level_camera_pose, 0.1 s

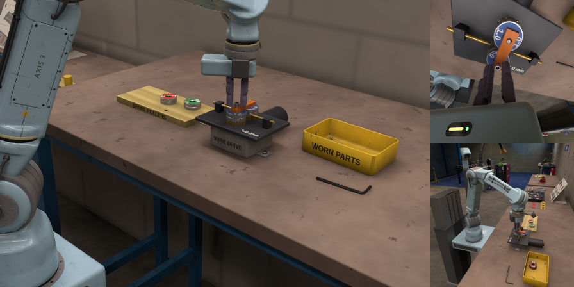R 58 369 988, 1 100 1, 99 -1 -11, 15. Camera 478, 1 43 90, 100 -2 0
R515592497501600501599499489015

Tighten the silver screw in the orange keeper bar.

R515592498501600500594499534015
